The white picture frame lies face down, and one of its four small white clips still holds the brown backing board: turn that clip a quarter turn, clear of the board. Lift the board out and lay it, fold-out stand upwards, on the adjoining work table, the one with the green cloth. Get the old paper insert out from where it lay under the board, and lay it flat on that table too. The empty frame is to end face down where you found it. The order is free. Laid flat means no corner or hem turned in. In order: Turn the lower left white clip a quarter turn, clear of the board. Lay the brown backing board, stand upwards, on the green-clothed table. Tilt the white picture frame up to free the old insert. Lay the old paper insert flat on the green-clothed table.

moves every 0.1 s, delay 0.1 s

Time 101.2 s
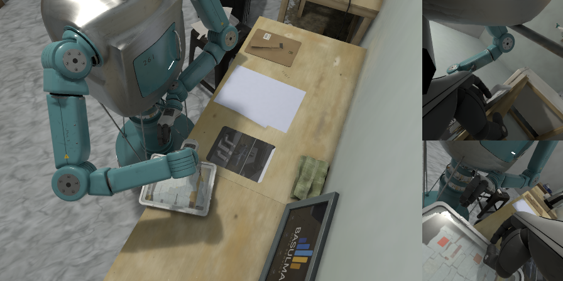C561 R483729355499600497519503598000t518539606i518557608m506544565e413687321 L459738373491561421507579561021t517478607i517428607m506457575e512710478

hold
R500499500
hold
hold
R500497498503500500500 L502496501t499505500i499494500
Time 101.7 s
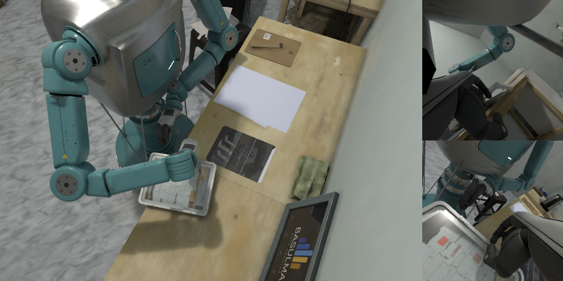C561 R483728355500600500519500598000t518539606i519557608m506545564e412687321 L459738373491561421507579561021t517478607i517428607m506457575e512710478

R500494497505500500500 L505493503t498511507i498489508
R499492496505500499500 L506491503t498514513i498484516
R499492496505500499500 L506491503t499516516i499486516
R499492496506500499500 L505490502t500518512i500483510
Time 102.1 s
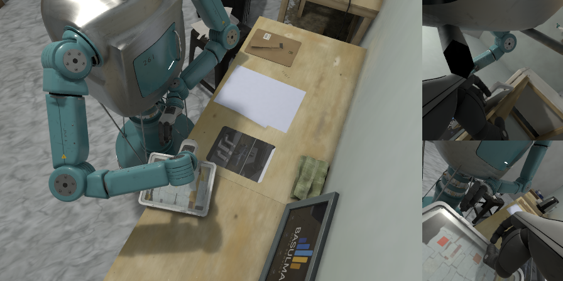C561 R483726354501600507519493598000t518539606i519557608m506545564e411686321 L461735374491561421507579561040t515490616i514414619m506457575e514709480

R500492496506500499500 L504490501499500500500t501518504i501485502
R499492496506500499500 L503489499498500501500i501488499
R499492496506500499500 L502489498497501501500t500508498
R499492496506500499500 L502489497497501500500e506497496
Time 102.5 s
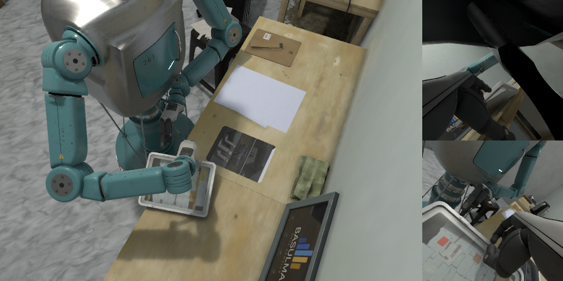C561 R483722352503599515519484597000t518539606i519557608m506545564e410685320 L462730374490560420507580559067t516509624i515398625m506457575e516708481

R499492496506500499500 L502489497i500498499
R499492496506500499500 L501489497498500500500
R499492496506500499500 L501491497497501501500
R500492496506499499500 L501495498
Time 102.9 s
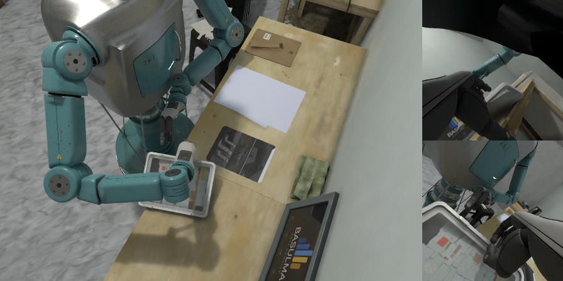C561 R482719351504597524519475595000t518539606i519557608m506545564e410685320 L463726373490557418507582556070t515512623i515398625m506457575e518707480

R500492496506500499500 L501498499
R500493496506500499500
R499494497505500499500
R500496498
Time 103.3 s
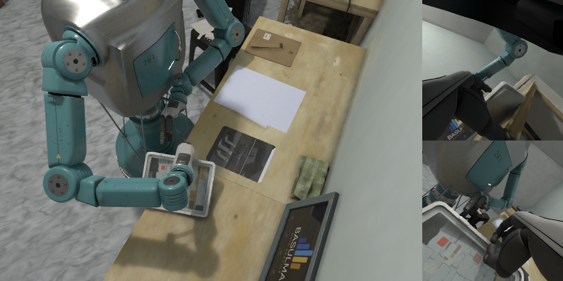C561 R482716350505594533518467593000t518539606i519557608m506545564e410685320 L463725372489556418507583555070t515512623i515399625m506457575e518707479

hold
hold
hold
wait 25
L496502498499499500500
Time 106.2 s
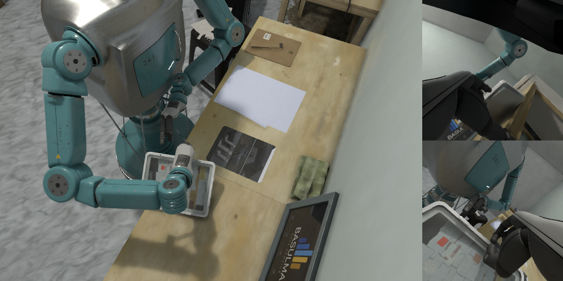C561 R482715349506594534518465592000t518539606i519557608m506545564e410685320 L463725372489556418507583555070t515512623i515398625m506457575e518707479

L491504495497499500500
L488505493496499500500
L488505493496499500500
L491505493497499501500
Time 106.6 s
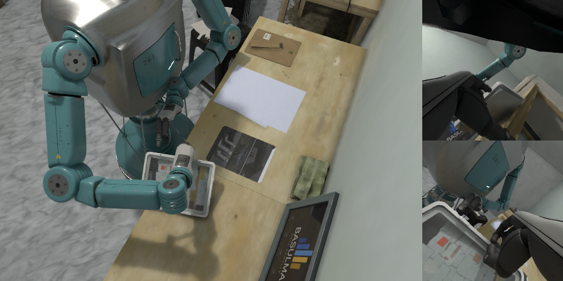C561 R482715349506594534518465592000t518539606i519557608m506545564e410685320 L459726370490552415506586551070t515512623i515398625m506457575e513709476

L494505493498500501500
L497505492499500500500
L498504492
L499505492
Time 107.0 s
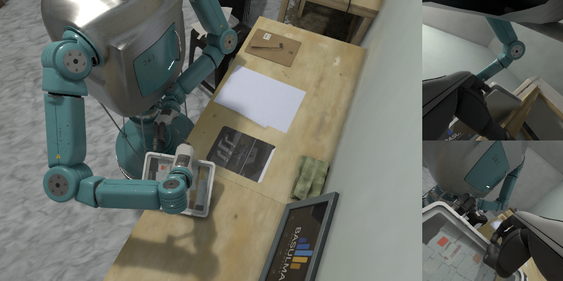C561 R482715349506594534518465592000t518539606i519557608m506545564e410685320 L457728366490550414506587549070t515512623i515398625m506457575e511710473

L499505492
L499504492
L499504492
L501504492
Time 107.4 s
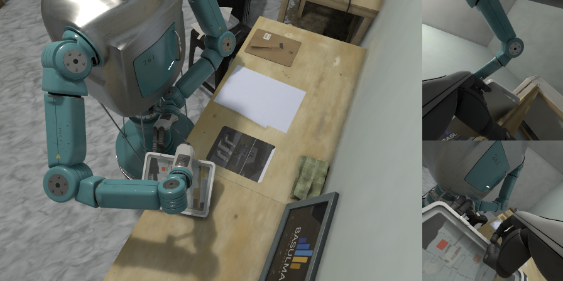C561 R482715349506594534518465592000t518539606i519557608m506545564e410685320 L457730363490550414506587549070t515512623i515398625m506457575e509710470

L503504493
L505504494
L506503495
L506502495
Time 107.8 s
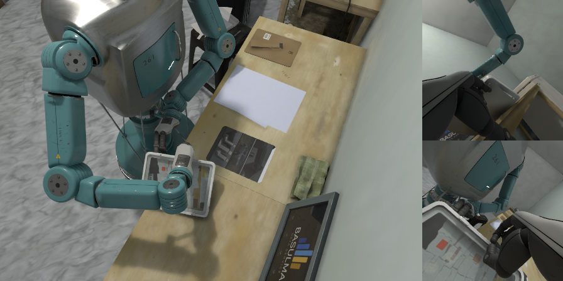C561 R482715349506594534518465592000t518539606i519557608m506545564e410685320 L459732360490550414506587549070t515512623i515398625m506457575e509710468

L506502496
hold
L501501499
hold
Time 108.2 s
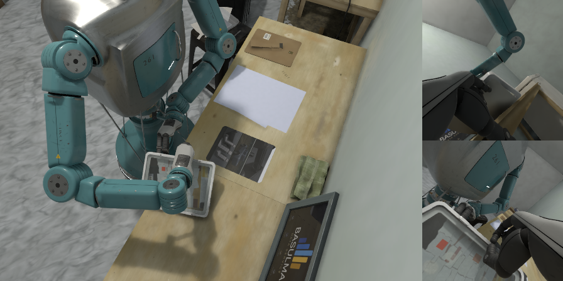C561 R482715349506594534518465592000t518539606i519557608m506545564e410685320 L460732359490550414506587549070t515512623i515398625m506457575e510709467

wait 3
Rt501507496i501493496m500500499
Rt500503499i500497499
Rt500499500i500501500m500500501
Rm500500501
Rt500498500i500502500
Rt500495500i500504500m500499502
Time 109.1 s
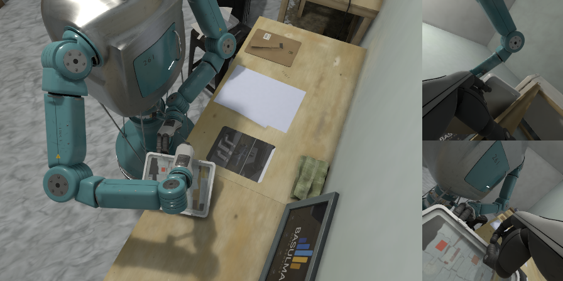C561 R482715349506594534518465592000t518538606i519558608m506545564e410685320 L460733359490550414506587550070t515512623i515398625m506457575e510709467

Rt500495500i499504499m500499505 Li500496498
Rm500498507 Li500495498
Rm500499507 Li500494498
Rt499499500m500500505
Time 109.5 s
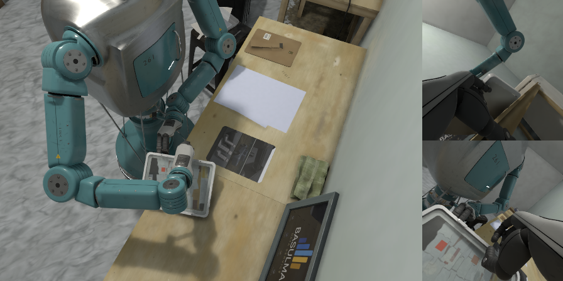C561 R482715349506594534518465592004t518534606i518562607m506543571e410685320 L460733359490550414506587550070t515512623i515397625m506457575e510709467

Rm500500503 Li500493497
Rm500500502
Ri500499500
hold
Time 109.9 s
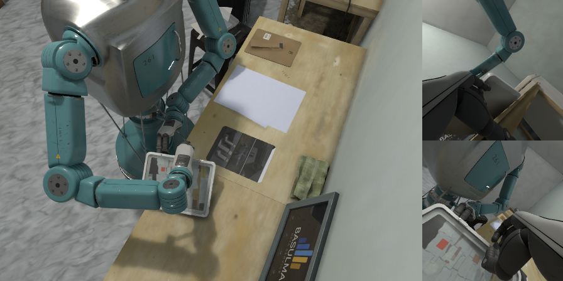C561 R482715349506594534518465592005t517533606i518562607m506543574e410685320 L460733359490550414506587550072t515512623i515395624m506457575e510709467

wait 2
Rt500499500i499501500
R500501501t500497500i499503500
R500502502499500501500
R500503502498500501500
R500502502497500500500 Li500495498
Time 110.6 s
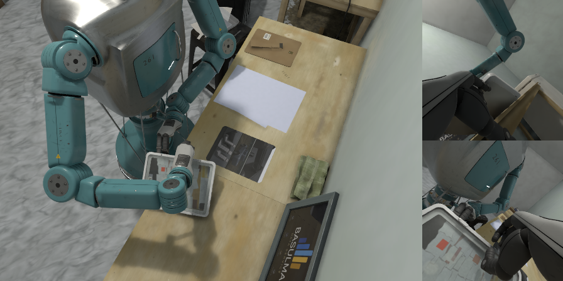C561 R482715350505594533518466592008t517531606i518564608m507543574e410685320 L460733359490550414506587550072t515512623i515395624m506457575e510709467

R500502502
R500503502498500501500
R501503502498500501500 Li500495498
R501502502498500500500
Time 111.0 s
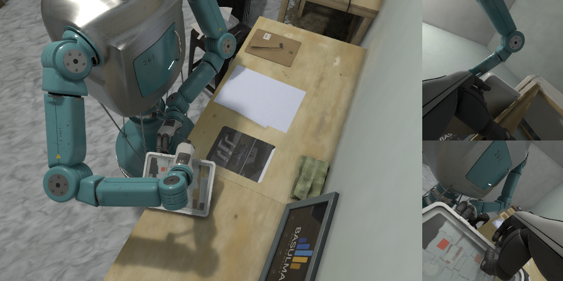C561 R482717351505595530518470594009t517530606i518564608m507543574e410685320 L460733359490550414506587550072t515512623i515393623m506457575e510709467

hold
Li500498499
hold
Rt500504500i500495500 Li500500499
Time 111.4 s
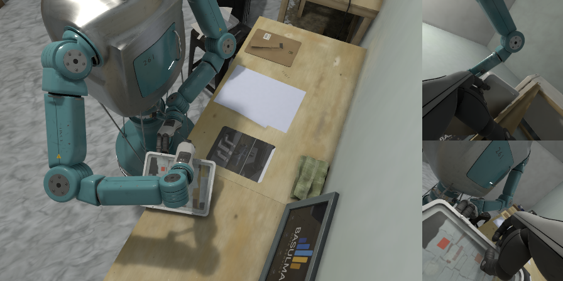C561 R483717351505596529518471594009t517530606i518564608m507543574e410685320 L460733359490550414506587550073t515512623i515392623m506457575e510709467

hold
Rt500504500 Li499498499
Ri500495500
Rt500502500i500495500
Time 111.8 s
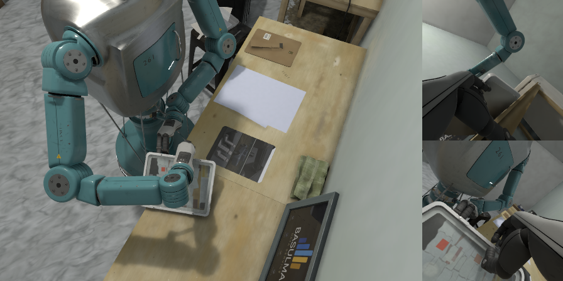C561 R482717351505596529518471594003t517534606i518560608m507543574e410685320 L460733359490550414506587550071t515512623i515396624m506457575e510709467

Li500496498
Rt501502500i501495500
Rt500503501i500500499 Li501495497
Rt500503500
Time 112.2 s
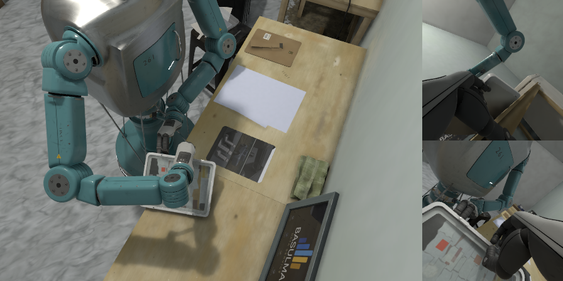C561 R482717351505596529518471594000t518536606i519555608m507543574e410685320 L460733359490550414506587550071t515512623i515396624m506457575e510709467

Rt500501499i500497498
Rt501504496i502492496m500500497 Li500494497
Rt501506495i502490495 Li500493496
Rm500500497
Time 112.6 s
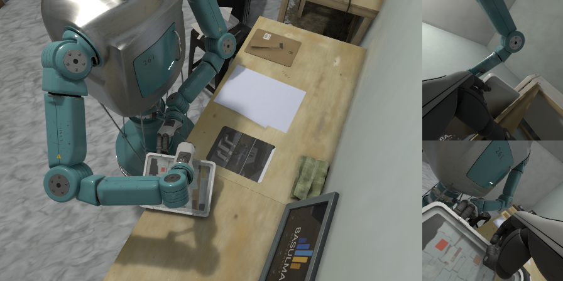C561 R482717351505596529518471594000t518536606i519554607m507543573e410685320 L460733359490550414506587550071t515512623i515396624m506457575e510709467

Rt501509496i501491496m500500497 Li500493496
Rm500500497 Li500493496
Rm500500497
Rt501509495m500500497
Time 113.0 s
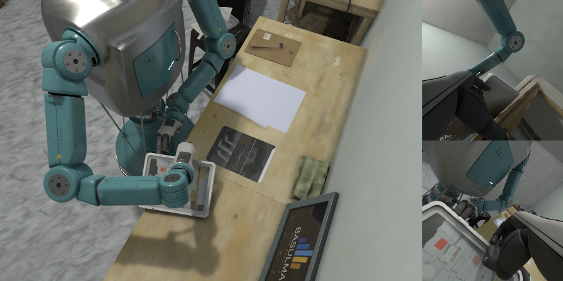C561 R482717351505596529518471594000t518536606i519554608m507543569e410685320 L460733359490550414506587550073t515512623i515393623m506457575e510709467

Li500494497
Rm500500497
hold
hold
Rm500501498 L500503502
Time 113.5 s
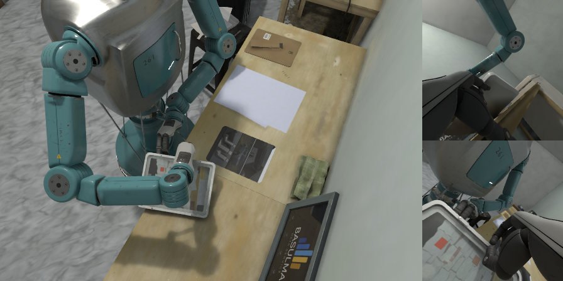C561 R483717351505596529518471594000t518536606i519553608m507543565e410685320 L460733359490550414506587550073t515512623i515392623m506457575e510709467

L501505503
L501505506e504499501
L501502508
L502500509i500498499
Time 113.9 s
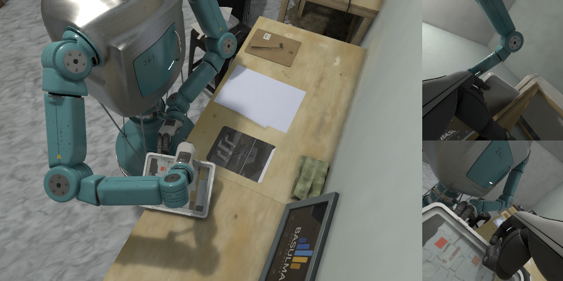C561 R483717351505596529518471594000t518536606i519553608m507544563e410685320 L461734361490550414506587550073t515512623i516391623m506457575e511709468

L502499509i500501500
Li500502501
L500500502
Li500499500
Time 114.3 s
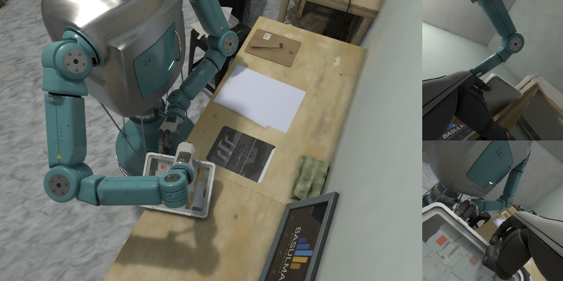C561 R482717351505596529518471594000t518536607i519553608m507544563e410685320 L461734364490550414506587550072t515512623i516395624m506457575e512709470

hold
hold
L500500504
L500500509
L500500513499500500500
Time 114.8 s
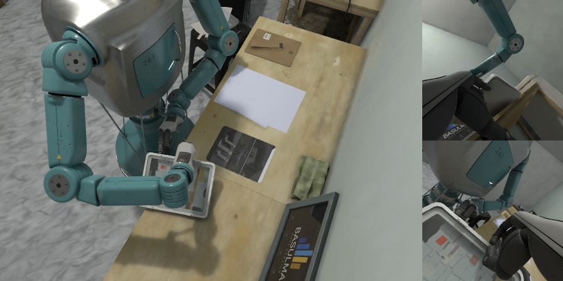C561 R482717351505596529518471594000t518536607i519553608m507544563e410685320 L461734366490550414506587550072t515512623i516394624m506457575e512709471

L500500512
L498498509498500500500
L496495506497500500500
L494494502497500501500
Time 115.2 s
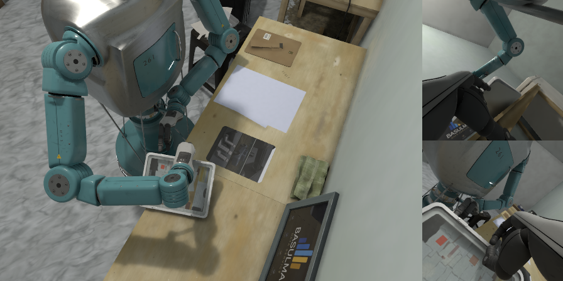C561 R482717351505596529518471594000t518536607i519553608m507544563e410685320 L460733370490547412506588547072t515512623i516394624m506457575e513709474

L494495499498500501500
L496497498
hold
hold
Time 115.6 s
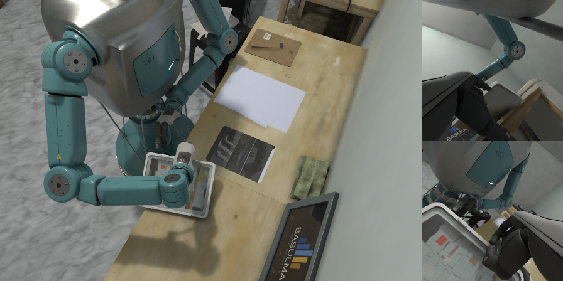C561 R483717351505596529518471594000t518536607i519553608m507544563e410685320 L459731369490546412505589545072t515512623i516394624m506457575e512710474

hold
L499501497
L498503494
L497504492
L497503492
L498501493
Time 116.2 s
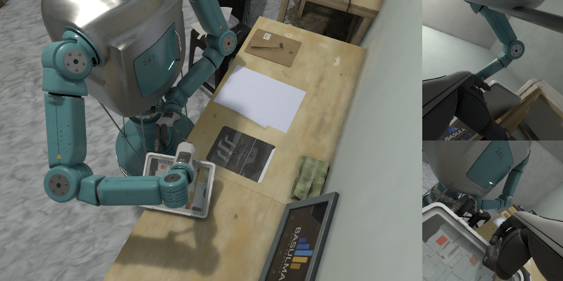C561 R483717351505596529518471594000t518536607i519553608m507544563e410685320 L458733367490546412505589545072t515512623i516394624m506457575e510710471

L498498494
L499496494
L499497493
L500500492
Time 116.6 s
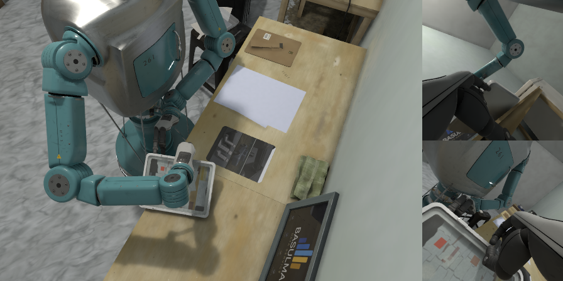C561 R482717351505596529518471594000t518536606i519553608m507544563e410685320 L457732364490546412505589546072t515512623i516395624m506457575e509710469

L500503492
L501505492
L501507493e500497490
L502508497
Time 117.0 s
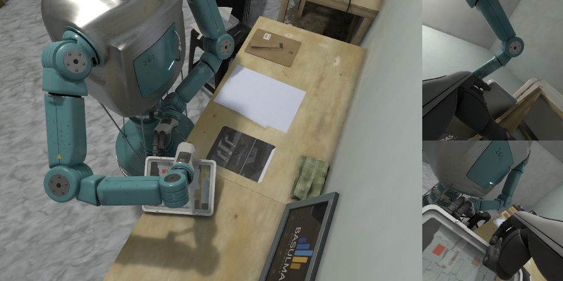C561 R482717351505596529518471594000t517536606i519553608m507544563e410685320 L457733361490546412505589545072t515512623i516395624m506457575e508710466

L504508500
L504510501
L504509501
L502505501
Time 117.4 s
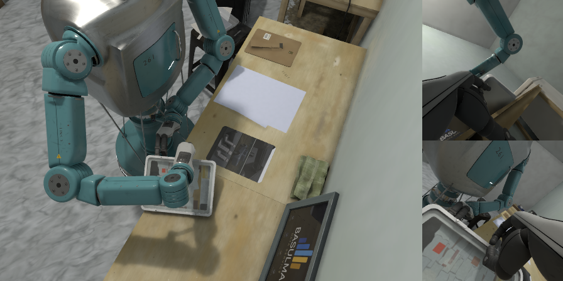C561 R483717351505596529518471594000t518536606i519553608m507544563e410685320 L459737360490546412505589545072t515512623i516394624m506457575e508709465

L501502500
hold
L500500500
hold
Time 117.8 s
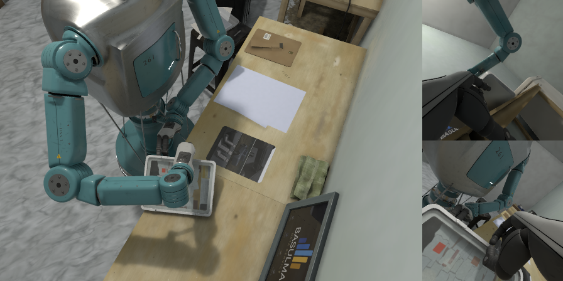C561 R482717351505596529518471594000t518536606i519553608m507544563e410685320 L459738360490546412505589545072t515512623i516394624m506457575e508709465

hold
hold
hold
hold
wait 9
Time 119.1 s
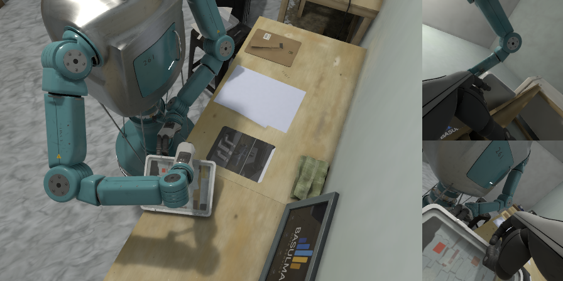C561 R482717351505596529518471594000t518536606i519553608m507544563e410685320 L459738360490546412505589546072t515512623i516394624m506457575e508709465

hold
hold
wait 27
Rt502510494i501492495m500501499 L501501500
L504503499
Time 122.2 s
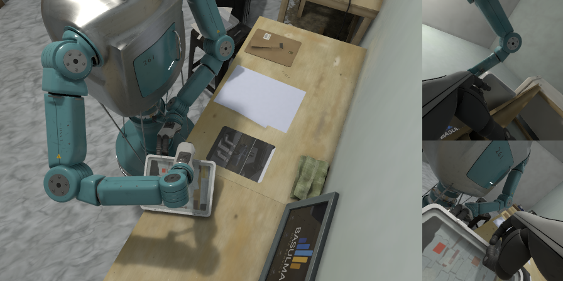C561 R482717351505596529518471594000t518536606i519553608m507544563e410685320 L459738360490546412505589545072t515512623i516394624m506457575e508709465

L508504498
L510502495
L510500492
L507497492
